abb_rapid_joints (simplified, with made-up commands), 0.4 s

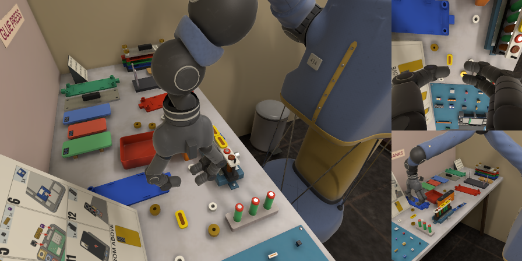R joints 130 -7 -121 82 -59 44 1, 758 236 123, 0 1 -100, -100 1 0, 26, tips 0 -25 159, 15 23 160, -15 23 160. Torso joints 489. Camera 842 524 530, -26 -70 -66, -93 37 -2
MoveAbsJ [130.2,-7.3,-121.3,81.5,-58.6,44.1,0.8], v10, fine, tool0;
g_MoveTo 26.0;
Set_thumb [0.0,-25.3,158.7];
Set_index [15.2,23.1,159.8];
Set_middle [-15.2,23.2,159.8];
Set_torso [489.1];

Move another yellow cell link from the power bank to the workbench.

MoveAbsJ [133.9,1.0,-116.5,96.2,-59.3,40.9,6.5], v300, fine, tool0;
g_MoveTo 26.1;
Set_thumb [0.0,-24.7,158.8];
Set_index [15.2,22.6,159.7];
Set_middle [-15.2,22.6,159.7];
